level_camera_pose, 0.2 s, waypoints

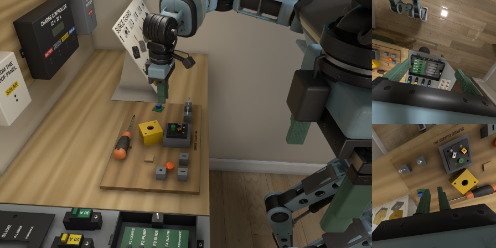R -57 471 729, 1 100 -1, -23 0 -97, 19. L 143 226 210, 0 100 0, -1 0 -100, 110. Base. Camera 578, 1 62 79, 100 -2 0
R486618432501600499477500403019 L536557302500600500499500400110 B500500500

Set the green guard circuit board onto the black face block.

R482621443501600500470500405019
